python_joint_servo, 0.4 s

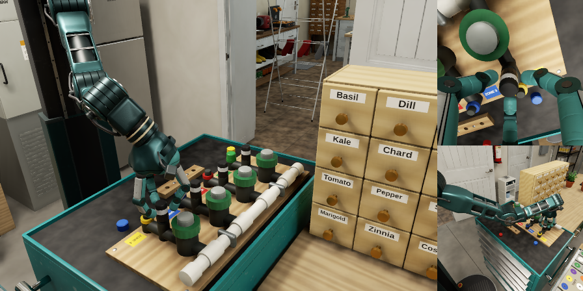R joints 13 52 57 36 -88 121, 660 -65 86, 0 0 -100, -62 -78 0, 35, tips 0 -27 152, 22 13 152, -23 13 152. Torso joints 791. Base. Camera 1226 -330 504, -73 54 -42, 61 79 -4
arm.servo_j([0.222, 0.900, 0.989, 0.620, -1.542, 2.115])
arm.gripper.move(0.035)
arm.move_thumb(0.000, -0.027, 0.152)
arm.move_index(0.022, 0.013, 0.152)
arm.move_middle(-0.023, 0.013, 0.152)
torso.move(0.791)
base.move(0.000, 0.000, 0.000)

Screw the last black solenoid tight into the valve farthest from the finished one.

arm.servo_j([0.269, 0.939, 0.910, 0.634, -1.541, 2.052])
arm.gripper.move(0.036)
arm.move_thumb(0.000, -0.026, 0.153)
arm.move_index(0.023, 0.013, 0.152)
arm.move_middle(-0.023, 0.013, 0.153)
base.move(0.000, 0.000, 0.001)
